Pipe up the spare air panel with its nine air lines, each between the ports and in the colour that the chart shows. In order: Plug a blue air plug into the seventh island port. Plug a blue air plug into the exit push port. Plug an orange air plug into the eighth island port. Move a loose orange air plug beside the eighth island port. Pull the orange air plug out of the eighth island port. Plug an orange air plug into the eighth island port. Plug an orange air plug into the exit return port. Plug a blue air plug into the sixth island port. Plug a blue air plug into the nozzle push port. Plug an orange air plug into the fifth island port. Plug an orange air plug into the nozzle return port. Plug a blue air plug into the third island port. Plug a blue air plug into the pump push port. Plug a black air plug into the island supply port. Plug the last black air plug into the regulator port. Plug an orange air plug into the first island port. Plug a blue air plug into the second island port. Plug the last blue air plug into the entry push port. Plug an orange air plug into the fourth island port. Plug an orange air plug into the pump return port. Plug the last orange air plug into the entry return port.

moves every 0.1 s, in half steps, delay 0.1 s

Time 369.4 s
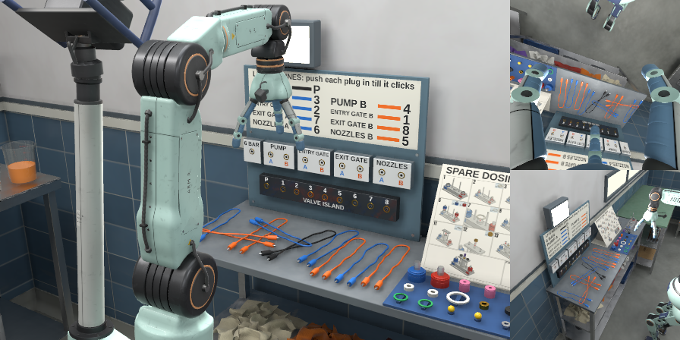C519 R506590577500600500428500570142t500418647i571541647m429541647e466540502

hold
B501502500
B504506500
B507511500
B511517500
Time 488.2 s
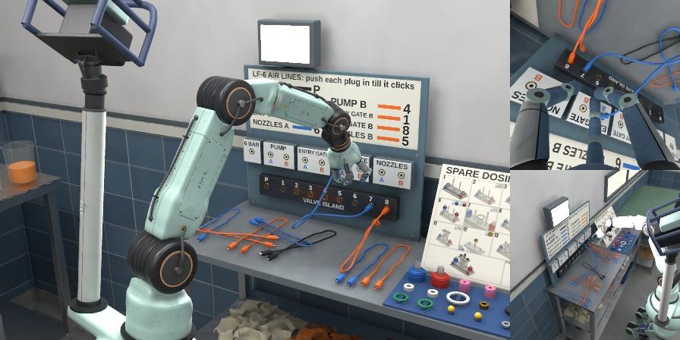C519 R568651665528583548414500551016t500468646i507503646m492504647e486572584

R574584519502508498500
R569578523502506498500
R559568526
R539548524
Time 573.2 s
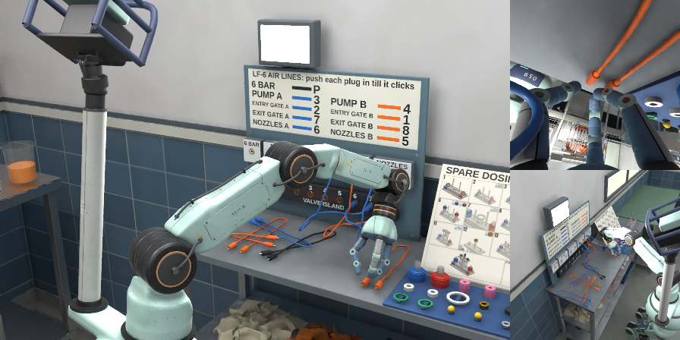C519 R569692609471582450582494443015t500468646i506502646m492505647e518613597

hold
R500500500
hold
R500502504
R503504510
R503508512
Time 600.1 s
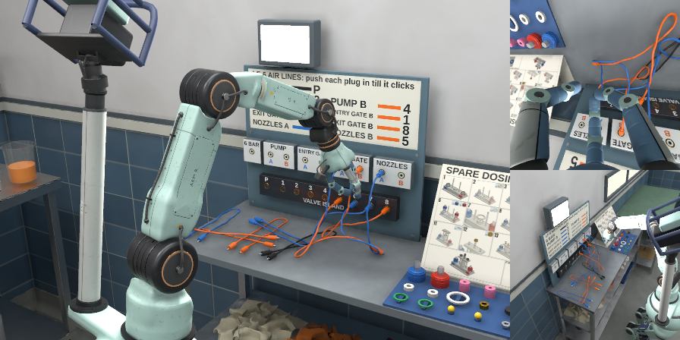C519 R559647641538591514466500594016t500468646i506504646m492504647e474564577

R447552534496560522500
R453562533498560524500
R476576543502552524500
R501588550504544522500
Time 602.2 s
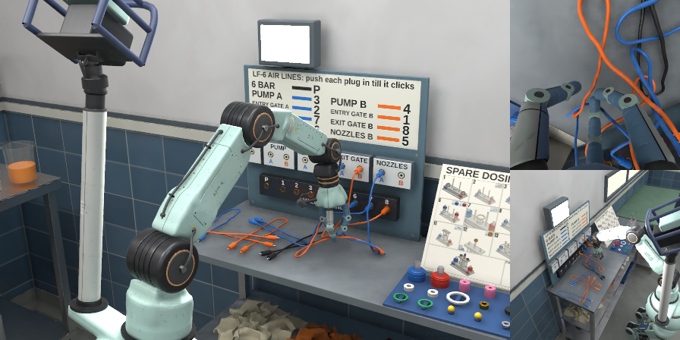C519 R553687660513599496529500596016t500468646i506504646m492504647e493589603

R500500500
hold
hold
hold
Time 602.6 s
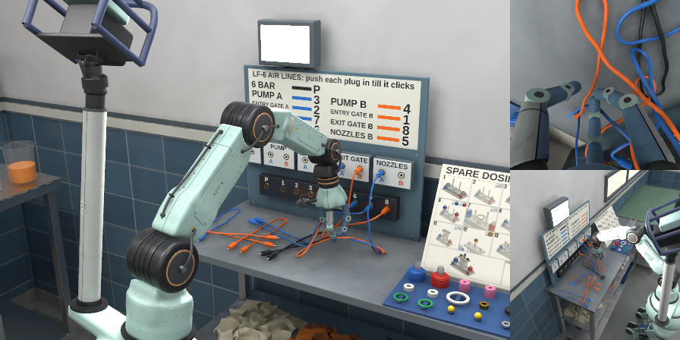C519 R553687660513599496529500596016t500468646i506504646m492504647e493589603

hold
hold
Rt500504501i497498501m505498500
R500500498
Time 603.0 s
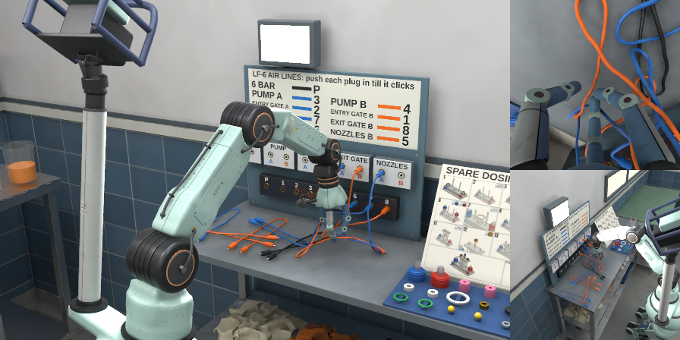C519 R553687660513599496529500596015t500469646i506504647m492504647e493589603

Rt500505500i496498500
Rt500506500i494497499m507497499
Rt500506499
Rt500506500
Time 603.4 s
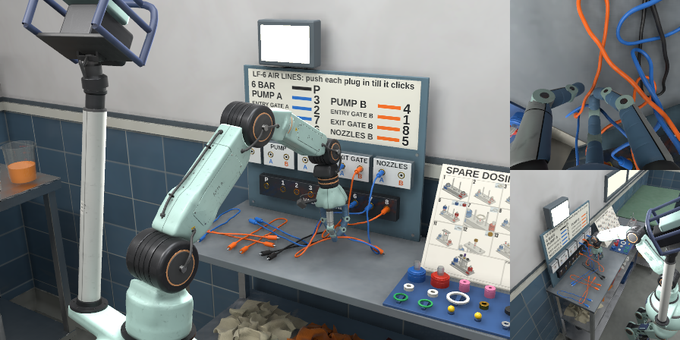C519 R553687659513599496529500596009t500475647i506502649m494502649e493589603

Rt500506500
Rt500505500
Rt500506500
Rt500506500
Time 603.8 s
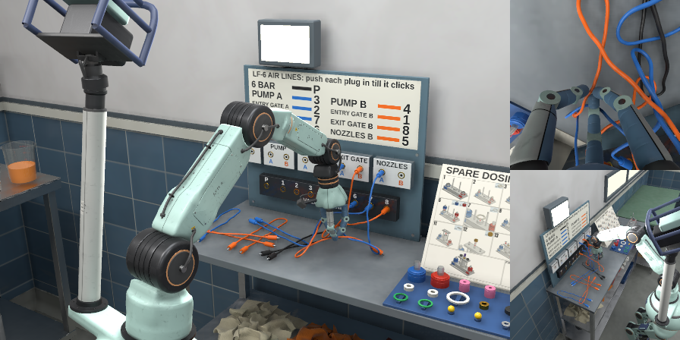C519 R553687659513599496529500596004t500482647i506501649m494501649e493589603

hold
Rt500507499
Rt500505499
Rt500507497i488494493m512494493
Rt500512494i481490488m519489488
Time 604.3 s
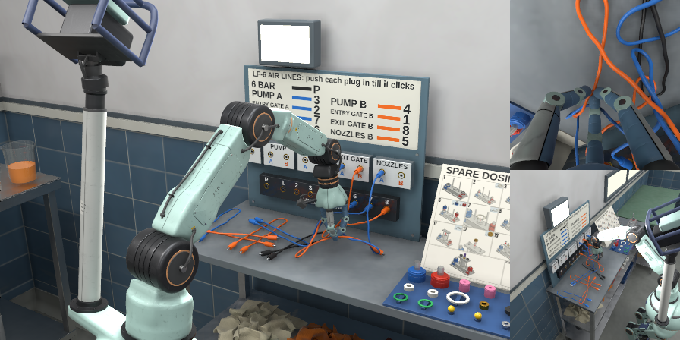C519 R553687659513599496529500596003t500485648i506503650m494503650e493589603

Rt500515492i477487484m523487484
hold
R496488498m522488484
R491476495502504500500
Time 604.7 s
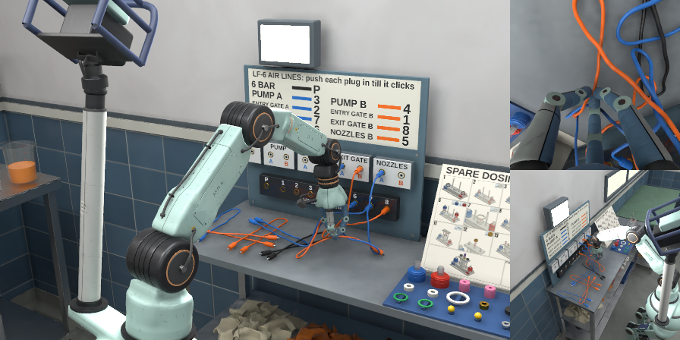C519 R553687659513599496529500596000t500486647i506502649m495502649e493589603

R485462487502508500500
R480454482500512500500
R478452478500518500500
R475456472500524500500
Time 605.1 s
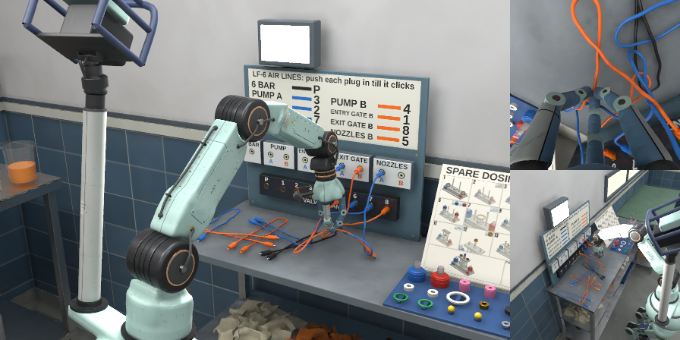C519 R549678656513599496536499593000t500486647i506502649m495502649e489582598

R473464469500532500500
R470472467498540502500
R470480467498546502500
R472486467500552500500
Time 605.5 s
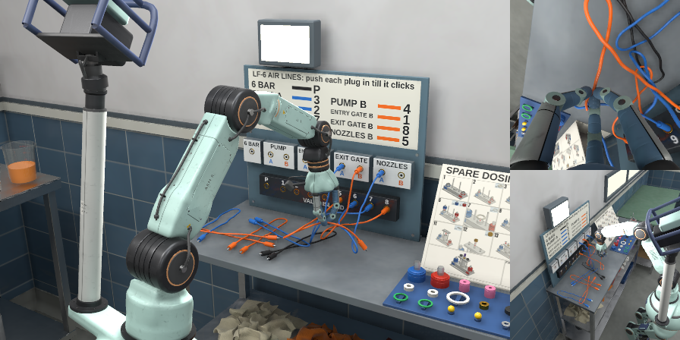C519 R543671649511599492559500581000t500486647i506502649m495502649e484576593

R472488465500554500500
R472490465498552500500
R477494472498544500500
R484496482500532500500
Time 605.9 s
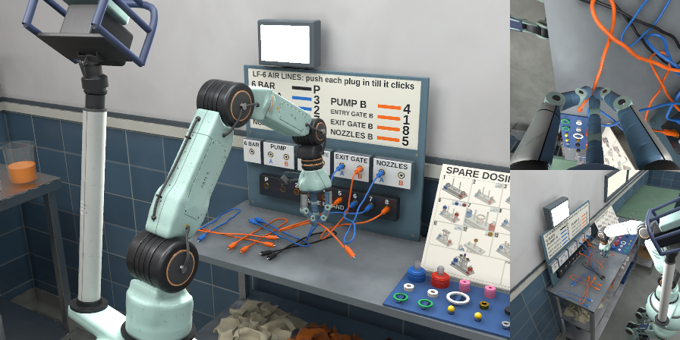C519 R537669642508599488585499552000t500486647i506502649m495502649e481572589

R493500491500518502500
R498500496
hold
hold
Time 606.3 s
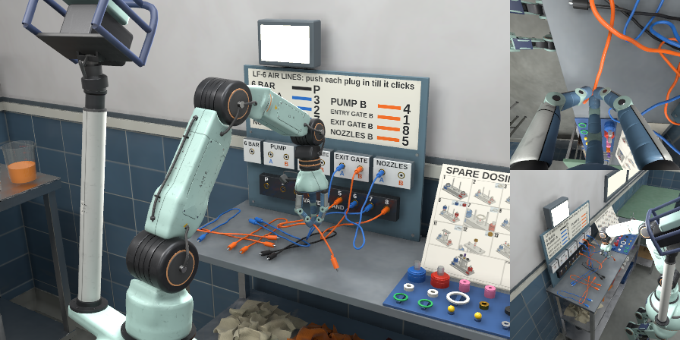C519 R535669640506599488591500542000t500486647i506502649m495502649e480572588

hold
hold
hold
hold
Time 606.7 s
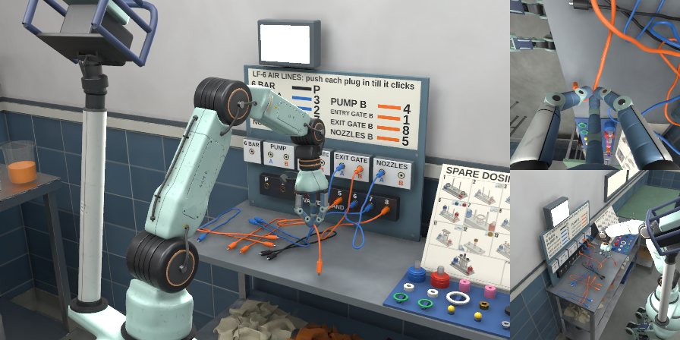C519 R535668640506599488591500542000t500486647i506502649m495502649e480572588

hold
hold
hold
hold
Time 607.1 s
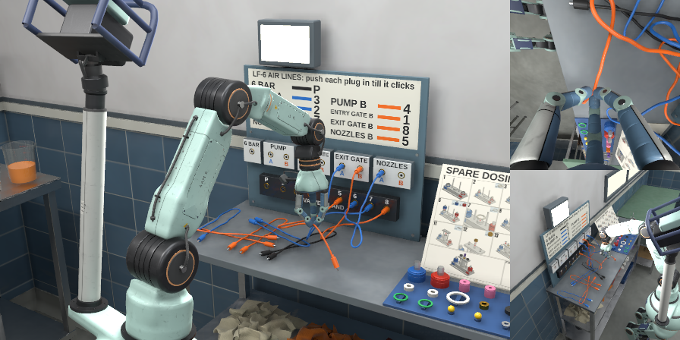C519 R535668640506599488591500542000t500486647i506502649m495502649e480572588

hold
hold
hold
hold
